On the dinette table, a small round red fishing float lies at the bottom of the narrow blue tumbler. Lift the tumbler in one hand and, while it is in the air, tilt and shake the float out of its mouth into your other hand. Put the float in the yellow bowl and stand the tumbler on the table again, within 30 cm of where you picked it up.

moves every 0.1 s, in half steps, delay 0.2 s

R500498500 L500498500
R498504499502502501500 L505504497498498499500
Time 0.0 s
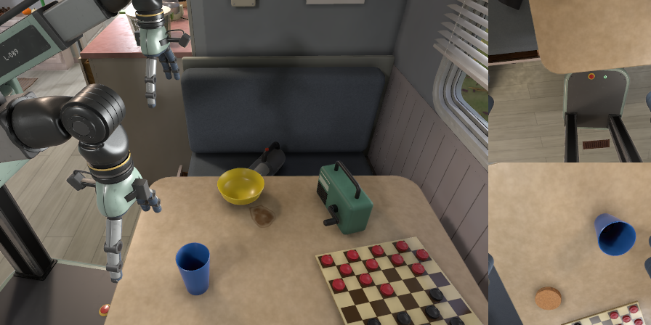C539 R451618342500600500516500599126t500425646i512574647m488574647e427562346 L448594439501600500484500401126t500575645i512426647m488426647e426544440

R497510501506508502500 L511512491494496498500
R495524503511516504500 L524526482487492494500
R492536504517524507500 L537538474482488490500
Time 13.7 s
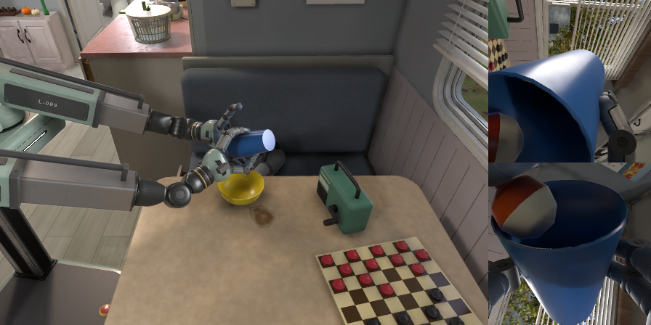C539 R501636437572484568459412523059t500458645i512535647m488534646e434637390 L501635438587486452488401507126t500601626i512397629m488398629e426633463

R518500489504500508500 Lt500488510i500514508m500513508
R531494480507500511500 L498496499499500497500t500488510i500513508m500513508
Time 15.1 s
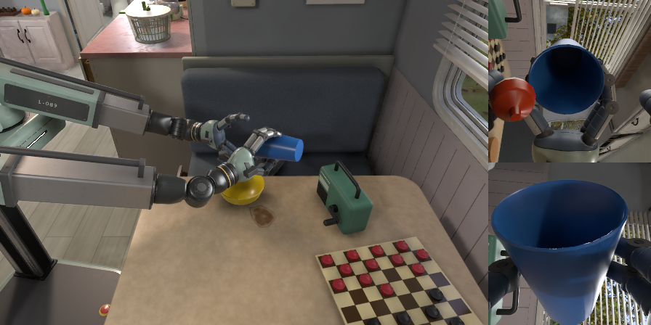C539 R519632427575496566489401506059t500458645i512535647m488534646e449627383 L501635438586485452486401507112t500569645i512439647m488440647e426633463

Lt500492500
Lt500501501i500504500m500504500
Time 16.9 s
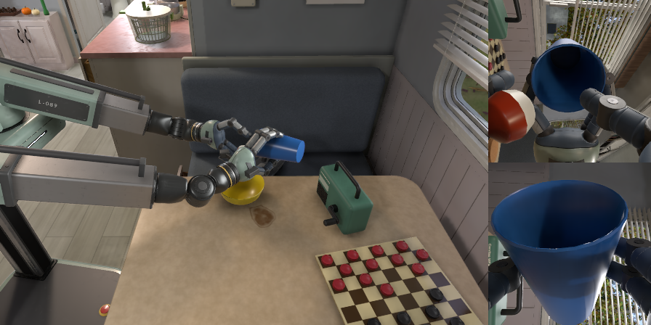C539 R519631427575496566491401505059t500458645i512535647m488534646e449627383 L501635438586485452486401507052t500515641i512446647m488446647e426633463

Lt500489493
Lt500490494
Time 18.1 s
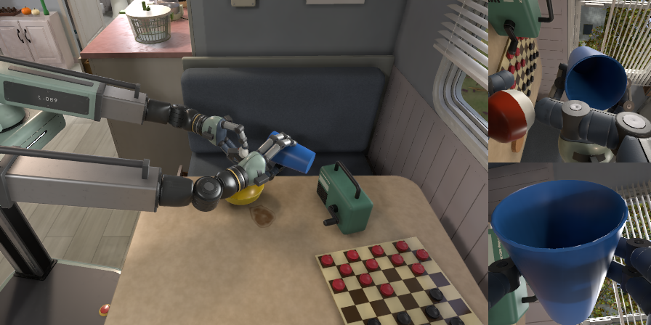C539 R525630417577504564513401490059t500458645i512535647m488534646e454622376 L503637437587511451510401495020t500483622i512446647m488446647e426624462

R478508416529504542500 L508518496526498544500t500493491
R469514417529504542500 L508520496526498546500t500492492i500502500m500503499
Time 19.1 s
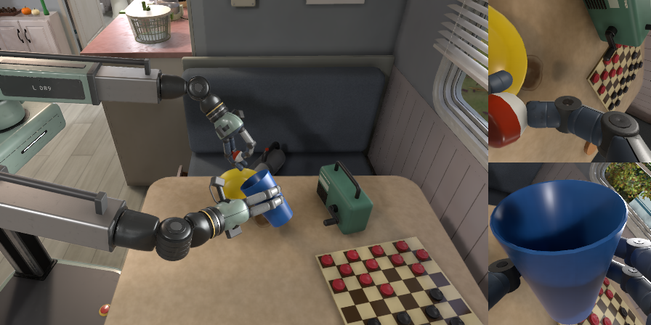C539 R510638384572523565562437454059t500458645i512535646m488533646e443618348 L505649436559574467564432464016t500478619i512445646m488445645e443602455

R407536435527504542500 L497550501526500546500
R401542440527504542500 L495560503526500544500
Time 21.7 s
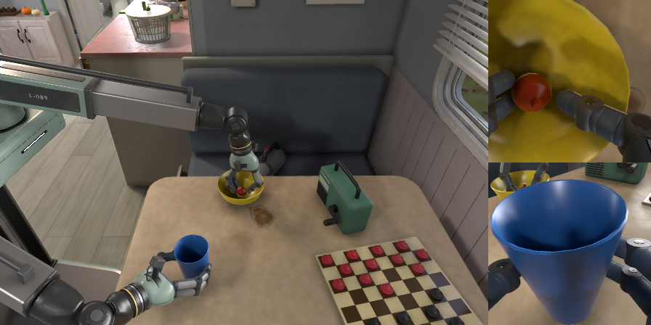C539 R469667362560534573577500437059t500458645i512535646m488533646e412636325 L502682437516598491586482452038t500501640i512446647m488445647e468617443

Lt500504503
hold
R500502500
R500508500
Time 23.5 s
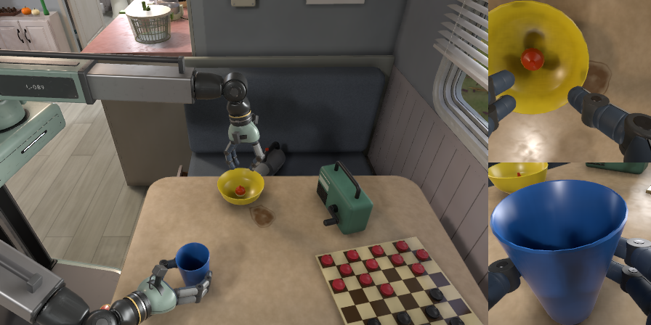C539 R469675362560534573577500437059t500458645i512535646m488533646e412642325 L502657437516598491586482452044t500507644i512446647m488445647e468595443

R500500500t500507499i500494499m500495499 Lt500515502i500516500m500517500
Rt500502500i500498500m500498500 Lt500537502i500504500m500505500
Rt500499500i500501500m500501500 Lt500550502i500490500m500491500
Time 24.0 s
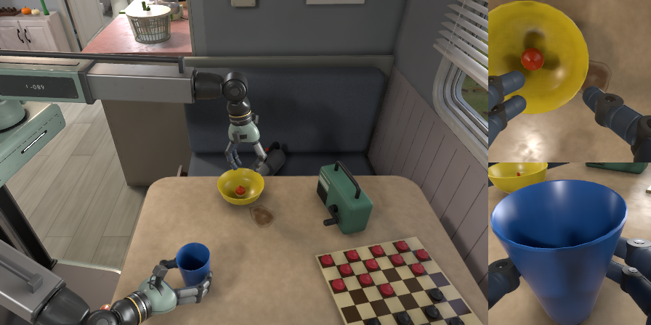C539 R469675362560534573577500437060t500457645i512535646m488534646e412642325 L502657437516598491586482452057t500528647i512454647m488454647e468595443

R491496489t500483500i500521500m500521500 Li500485499
R480492477t500474500i500526500m500530500 Lt500508498i500494499m500495499
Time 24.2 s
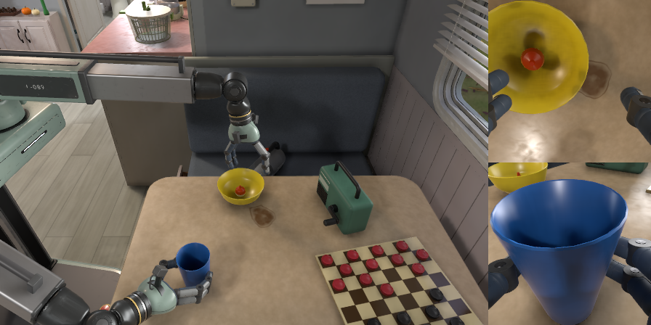C539 R469675362560534573577500437063t500456645i512537646m488535646e412642325 L502657437516598491586482452108t500561648i512436648m488436647e468595443

R470486463t500476501i500532500m500533500 Lt500504499i500498500m500498500
R459474450i500521500
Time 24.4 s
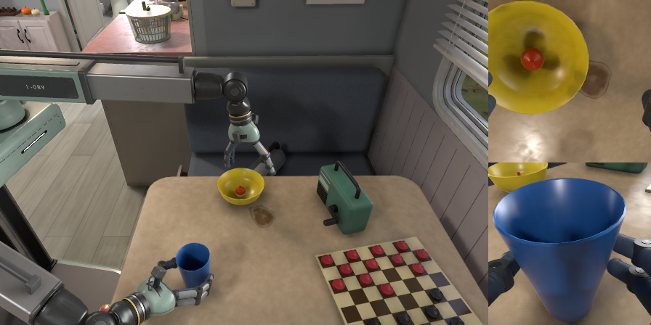C539 R469675361560534573577500437082t500447646i512546647m488545647e412642325 L502657437516598491586482452126t500573646i512427647m488427647e468595443

R451460441i500513499m500512499 Lt500501500
R449446440t500495499
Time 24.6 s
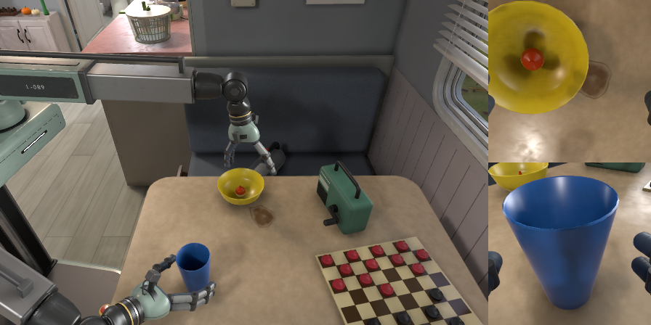C539 R466674358560534573577500437120t500430646i512566647m488567647e410642323 L502657437515598491586482452126t500575645i512426646m488426647e468595443

R453438443t500497499
R462438455t500498499
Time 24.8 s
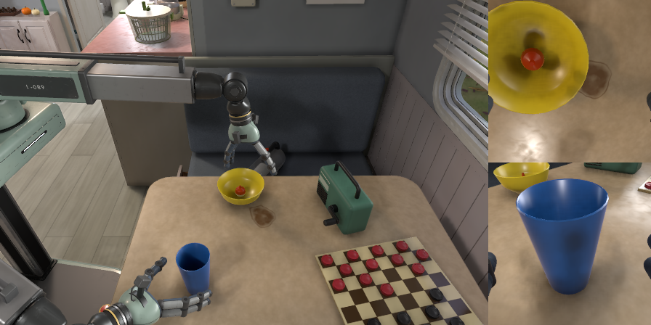C539 R462670352560534573577500437126t500427646i512573647m488573647e406639319 L502657437515598491586482452126t500575645i512426647m488425647e468595443

R471448466
R483464480
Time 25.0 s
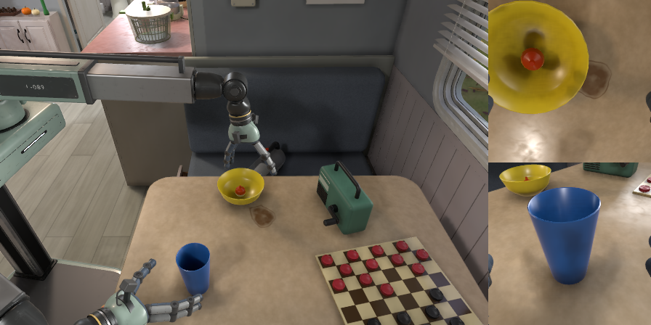C539 R458665348560534573577500437126t500425646i512574647m488574646e402635315 L502657437516598491586482452126t500575645i512426647m488425647e468595443

hold
R497492497
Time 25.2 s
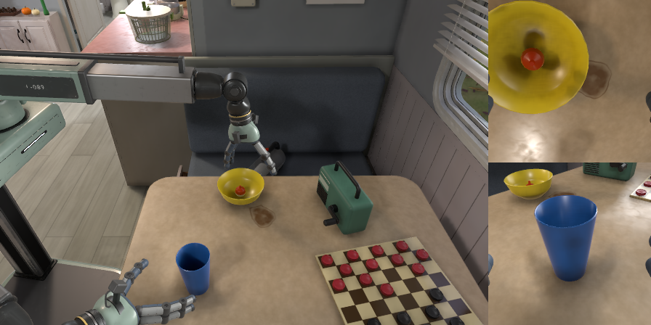C539 R456661345560534573577500437126t500425646i512574646m488574646e400631313 L502657437516598491586482452126t500575645i512426647m488425647e468595443

hold
hold
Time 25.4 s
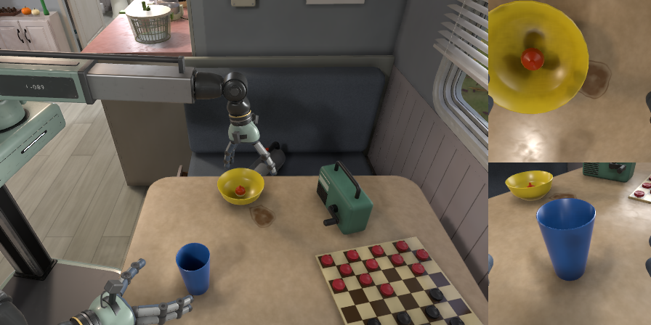C539 R455660344560534573577500437126t500425645i512574646m488574646e399629312 L502657437516598491586482452126t500575645i512426647m488425647e468595443

hold
hold
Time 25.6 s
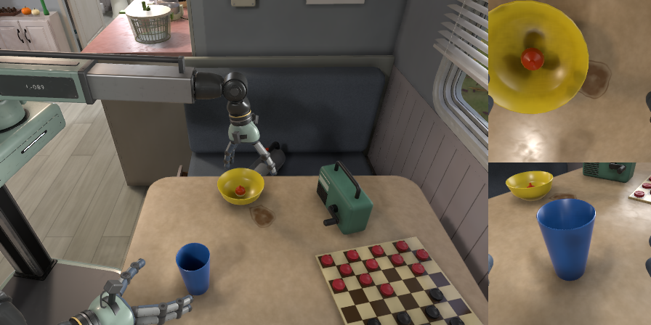C539 R455660344560534573577500437126t500425645i512574646m488574646e399629312 L502657437516598491586482452126t500575645i512426647m488425647e468595443

hold
hold
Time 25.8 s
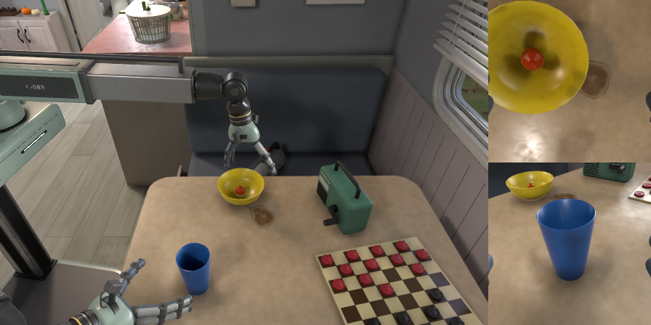C539 R455660344560534573577500437126t500425645i512574646m488574646e399629312 L502657437516598491586482452126t500575645i512426647m488425647e468595443

hold
hold
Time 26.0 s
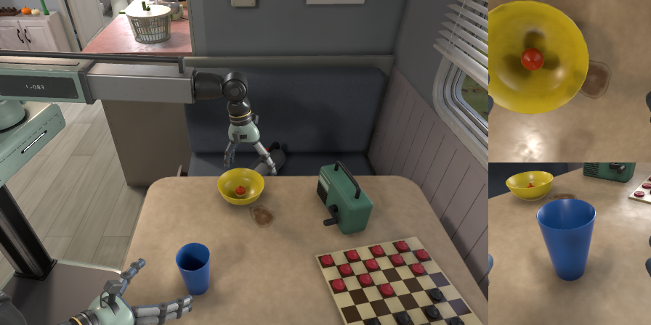C539 R455660344560534573577500437126t500425645i512574646m488574646e399629312 L502657437516598491586482452126t500575645i512426647m488425647e468595443

hold
hold
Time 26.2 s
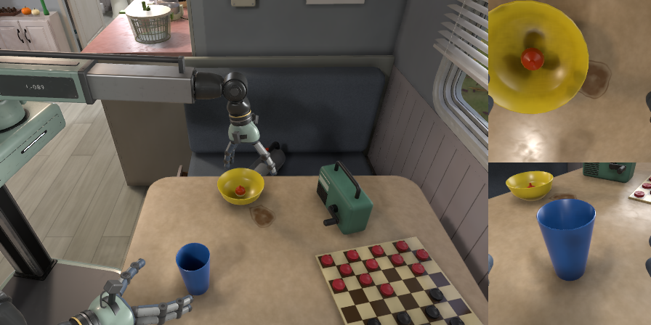C539 R455660344560534573577500437126t500425645i512574646m488574646e399629312 L502657437516598491586482452126t500575645i512426647m488425647e468595443

done
